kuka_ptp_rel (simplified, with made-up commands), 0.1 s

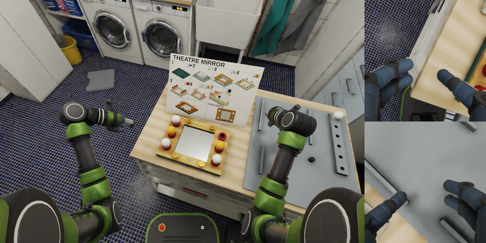R joints 24 0 120 18 -77 120, 515 -420 110, 22 -40 -89, -87 -48 0, 50, tips 0 -34 146, 12 32 146, -12 33 147. L joints 21 5 115 59 -109 94, 509 250 112, 28 -19 -94, 5 -98 21, 32, tips 0 25 146, 12 -24 147, -12 -24 146. Torso joints 640. Base. Head 0 57. Camera 103 0 792, 54 0 -84, 0 -100 0

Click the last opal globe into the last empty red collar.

R: PTP_REL {A1 1.97, A2 1.87, A3 -2.55, A4 0.85, A5 0.64, A6 -1.86}
L: GRIP(31.7)
